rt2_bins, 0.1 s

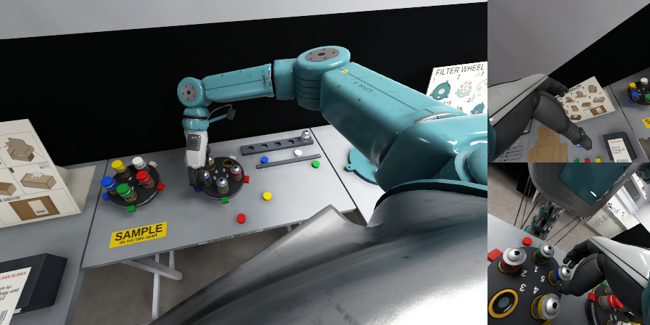R 422 -94 122, 0 0 -100, -77 64 0, 38, tips 15 20 124, 24 74 125, 6 73 125. L 446 351 528, 0 0 -100, -100 0 0, 96, tips 15 12 123, 21 -106 124, 4 -106 125. Base. Head -31 54. Camera 105 -38 589, 50 -31 -81, -52 -85 0

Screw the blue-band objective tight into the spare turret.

0 128 128 128 126 128 173 153 128 128 128 128 128 128 128 128 128 128 128 128 128 128 128 0 128 128 128 128 128 128 128 128 128 128 128 128 128 128
